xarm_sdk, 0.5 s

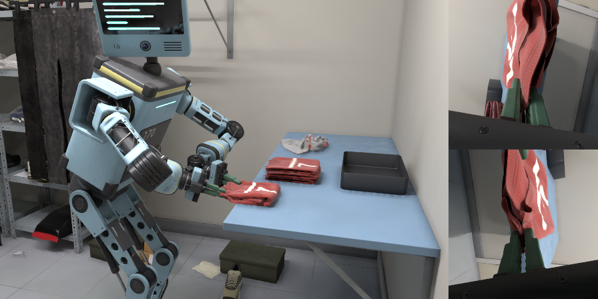R 412 -93 845, 89 31 -34, 31 12 94, 7. L 437 33 838, 94 -28 -20, -19 6 -98, 9. Base. Camera 839 -1424 1361, -29 92 -25, 95 30 0
right.set_servo_cartesian([412.0, -93.0, 845.3, 109.7, 0.5, 109.4])
right.set_gripper_position(55)
left.set_servo_cartesian([436.8, 33.0, 837.6, -101.5, 0.2, -106.8])
left.set_gripper_position(68)
base.move(0.0, 0.0, 0.0)

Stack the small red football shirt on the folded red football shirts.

right.set_servo_cartesian([413.5, -92.0, 851.1, 109.2, 0.5, 109.4])
right.set_gripper_position(178)
left.set_servo_cartesian([436.8, 33.1, 837.7, -101.6, 0.2, -106.7])
left.set_gripper_position(42)
